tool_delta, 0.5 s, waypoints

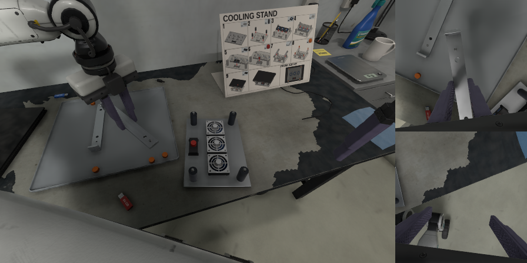R 366 301 162, 0 100 0, 97 0 -25, 128. L -202 352 317, -1 100 0, 65 1 76, 29. Base. Head 15 52. Camera 468, 0 78 62, 100 0 0

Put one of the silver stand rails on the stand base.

R500500500500500500500 L314552498499499435471 B500500500 E500500
